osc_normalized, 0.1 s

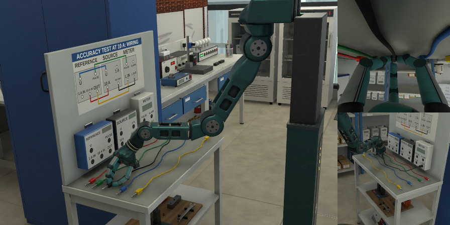R 561 328 818, 16 75 -64, -79 49 38, 12, tips 0 -15 151, 13 7 151, -12 7 153. Base. Camera -275 1485 1535, 42 -86 -30, -90 -43 -5

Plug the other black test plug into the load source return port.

[0.000, 0.000, 0.000, 0.000, 0.000, 0.000, 1.00, 0.000, 0.000, 0.000, 0.000, 0.000, 0.000, 0.000, 0.000, 0.000, 0.000, 0.000, 0.000]
